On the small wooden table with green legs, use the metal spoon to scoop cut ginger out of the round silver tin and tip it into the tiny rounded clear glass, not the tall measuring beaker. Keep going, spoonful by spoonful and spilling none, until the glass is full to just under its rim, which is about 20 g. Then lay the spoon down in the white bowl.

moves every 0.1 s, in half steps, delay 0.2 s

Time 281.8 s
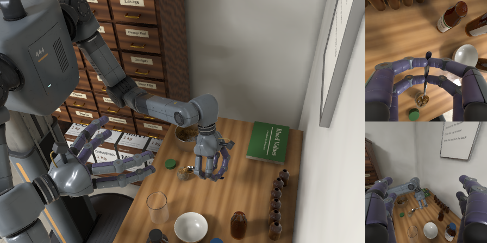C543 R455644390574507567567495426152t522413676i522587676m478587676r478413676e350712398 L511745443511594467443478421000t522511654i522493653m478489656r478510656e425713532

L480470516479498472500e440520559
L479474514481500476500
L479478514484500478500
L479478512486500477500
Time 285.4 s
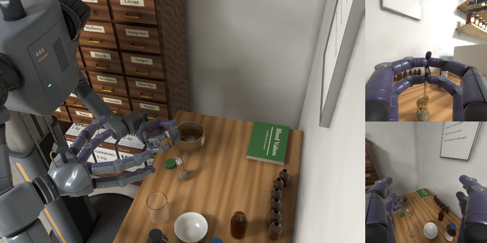C543 R455644390574507566567495426152t522413676i522587676m478587676r478413676e350712398 L474724470565473429426499433000t522511654i522493654m478490655r478510656e353706580

L492502505495500492500
L491504507493500491500
L489506507491500487500
L489506507491500487500
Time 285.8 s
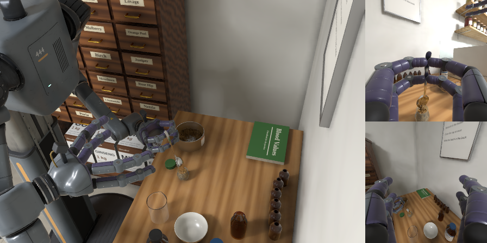C543 R455644390574507566567495426152t522413676i522587676m478587676r478413676e350712398 L473724470564469429426500433000t522511654i522493654m478490655r478510656e353706580

L489504507493500489500
L490504505493500491500
hold
L500500502
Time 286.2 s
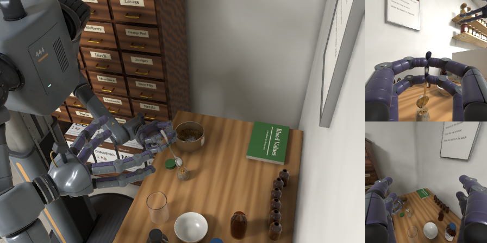C543 R455644390574507566567495426152t522413676i522587676m478587676r478413676e350712398 L470725472560458432426503433000t522511655i522493654m478490655r478510656e355707579

hold
hold
hold
hold
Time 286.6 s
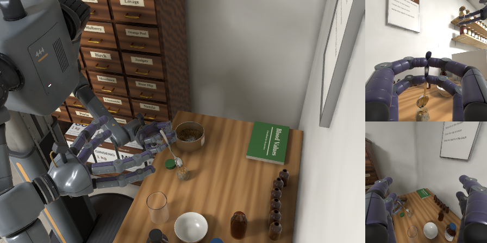C543 R455644390574507566567495426152t522413676i522587676m478587676r478413676e350712398 L470725472560456432426503433000t522511655i522493654m478490655r478510656e356708578

L502498498502500502500
L508494495505502506500
L515488492509504511500
L523482488514504519500
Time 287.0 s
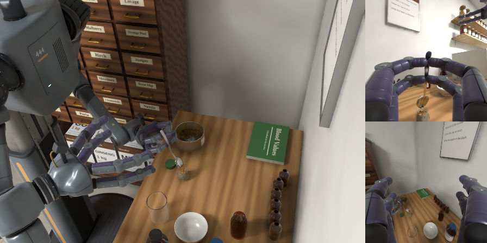C543 R455644390574507566567495426152t522413676i522587676m478587676r478413676e350712398 L470725472560458432426503433000t522511655i522493654m478490655r478510656e356708579

L530480483519506524500
L536480478521506528500
L538482476521506532500
L538486474521506532500
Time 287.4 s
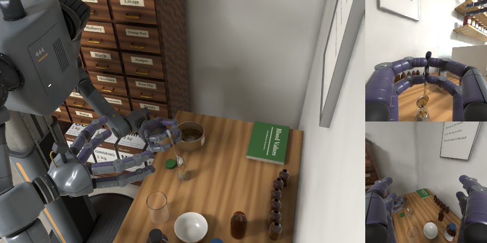C543 R455644390574507566567495426152t522413676i522587676m478587676r478413676e350712398 L476722469562475426423499436000t522511655i522493654m478490655r478510656e356706582

L540488474521504532500
L540490474523502532500
L540494474523500532500
L540498474523500532500
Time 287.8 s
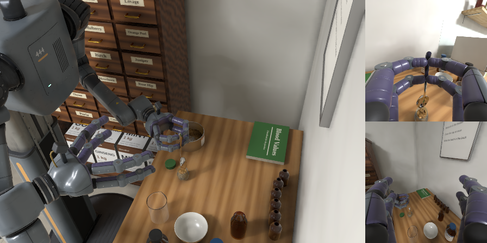C543 R455644390574507566567495426152t522413676i522587676m478587676r478413676e350712398 L485720463562502422422490438000t522511655i522493654m478490655r478509656e364708586

L538502474523500532500e584522491
L538506476523500532500e593520486
L538510476521500532500e596516478
L536512476521500532500
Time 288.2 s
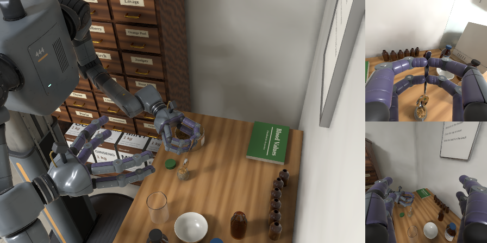C543 R455644390574507566567495426152t522413676i522587676m478587676r478413676e350712398 L494721457558530424425483436000t522511655i522493653m478490655r478509656e379712584

L534514476523500532500
L532514479524500534500
L530516479524502534500
L530518479523502532500
